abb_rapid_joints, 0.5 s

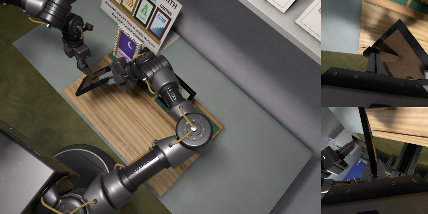R joints 102 29 -104 98 -37 48 6, 462 -30 237, -45 67 -59, -25 -73 -64, 15. L joints 113 19 -109 103 -67 29 -16, 480 106 192, -17 -13 -98, -19 -97 16, 2. Torso joints 718. Base. Camera 202 -380 1108, 31 12 -94, 55 -83 8
T_ROB_R: MoveAbsJ [101.9,28.7,-103.8,97.9,-36.5,48.4,6.1], vmax, fine, tool0;
T_ROB_R: g_MoveTo 14.8;
T_ROB_L: MoveAbsJ [113.2,18.9,-109.2,102.7,-67.1,29.4,-16.3], vmax, fine, tool0;
T_ROB_L: g_MoveTo 2.3;
Set_torso [717.9];
Set_base [0.0,0.0,0.0];

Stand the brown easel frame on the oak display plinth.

T_ROB_R: MoveAbsJ [102.1,28.5,-104.0,97.7,-36.8,48.9,6.1], vmax, fine, tool0;
T_ROB_R: g_MoveTo 0.0;
T_ROB_L: MoveAbsJ [113.7,18.0,-109.3,102.5,-67.8,29.5,-16.2], vmax, fine, tool0;
T_ROB_L: g_MoveTo 26.3;
